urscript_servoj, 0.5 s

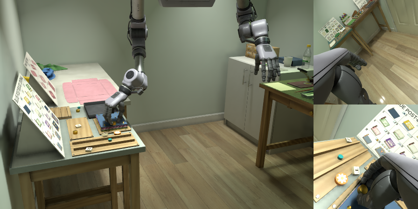R joints -40 0 89 -61 -41 103, 164 -349 47, 5 -8 -100, 53 -85 9, 23, tips 15 28 124, 22 66 125, 5 66 125, -11 40 66, -27 37 59. L joints -56 26 143 -1 -51 26, 217 314 266, 0 0 -100, -100 0 0, 96, tips 15 12 123, 26 -105 124, 5 -106 125, -16 -106 122, -40 -102 103. Torso joints 784. Base. Camera 1489 -252 595, -94 7 -33, 8 100 0
servoj([-0.7051, 0.0003, 1.5496, -1.0579, -0.7115, 1.8044]) # right
rq_move(195) # right
set_thumb([0.015, 0.028, 0.124]) # right
set_index([0.022, 0.066, 0.125]) # right
set_middle([0.005, 0.066, 0.125]) # right
set_ring([-0.011, 0.040, 0.066]) # right
set_little([-0.027, 0.037, 0.059]) # right
servoj([-0.9687, 0.4460, 2.4983, -0.0245, -0.8882, 0.4608]) # left
rq_move(0) # left
set_thumb([0.015, 0.012, 0.123]) # left
set_index([0.026, -0.105, 0.124]) # left
set_middle([0.005, -0.106, 0.125]) # left
set_ring([-0.016, -0.106, 0.122]) # left
set_little([-0.040, -0.102, 0.103]) # left
set_torso([0.784])
set_base([0.000, 0.000, 0.0000])

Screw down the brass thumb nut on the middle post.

servoj([-0.7037, -0.0001, 1.5534, -1.0534, -0.7142, 1.7980]) # right
rq_move(255) # right
set_thumb([0.015, 0.034, 0.125]) # right
set_index([0.021, 0.058, 0.125]) # right
set_middle([0.005, 0.061, 0.125]) # right
set_ring([-0.012, 0.041, 0.066]) # right
set_little([-0.027, 0.038, 0.059]) # right
servoj([-0.9695, 0.4471, 2.4984, -0.0249, -0.8878, 0.4622]) # left
set_base([0.000, 0.000, -0.0003])
